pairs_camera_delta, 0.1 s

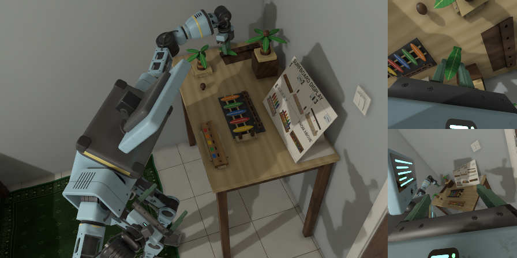R -76 215 1091, 60 -59 54, 76 63 -14, 110. L 175 -418 1941, 16 68 71, 47 -69 55, 29. Base. Camera 1379, -10 -66 -74

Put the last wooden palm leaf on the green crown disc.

R: position x=-1 y=-2 z=+1 rotation rx=-0.1 ry=-0.1 rz=+0.0 | L: position x=-1 y=-2 z=+2 rotation rx=-0.2 ry=+0.3 rz=-0.3 grip=-29 | base forward=-1 left=+0 turn_left=+0.1
